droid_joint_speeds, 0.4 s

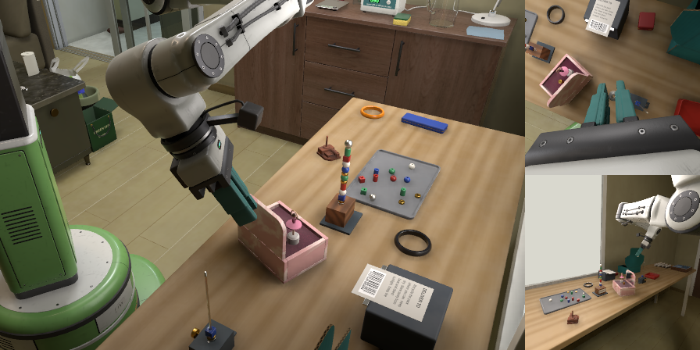R joints 69 101 99 74 -77 -98 64, 255 -585 1010, 44 -21 -87, -43 -90 0, 15. Torso joints 394. Base. Camera 60 -1052 1413, 36 75 -56, 90 -43 0

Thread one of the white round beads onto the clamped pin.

[0.47, -0.16, -0.01, -0.54, 0.12, -0.02, 0.07, 0.89, 0.000, 0.000, 0.000, 0.000]
